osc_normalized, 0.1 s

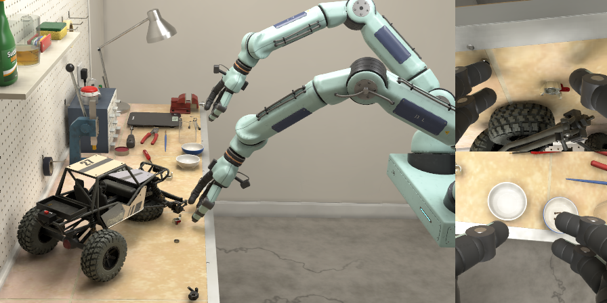R 785 -379 198, 49 -10 -87, 3 -99 13, 45, tips 0 -35 177, 15 33 178, -15 33 178. L 837 51 35, 53 2 -85, 1 100 3, 78, tips 0 51 177, 15 -49 178, -15 -49 178. Camera 874 1725 860, -7 -93 -36, -100 5 4

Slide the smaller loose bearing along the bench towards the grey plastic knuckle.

[0.000, 0.000, 0.000, 0.000, 0.000, 0.000, 0.39, 0.000, 0.000, 0.000, 0.000, 0.000, 0.000, 0.000, 0.000, 0.000, 0.000, 0.000, 0.000, 0.000, 0.000, 0.000, -0.02, 0.000, 0.000, 0.000, 0.000, 0.000, 0.000, 0.000, 0.000, 0.000]
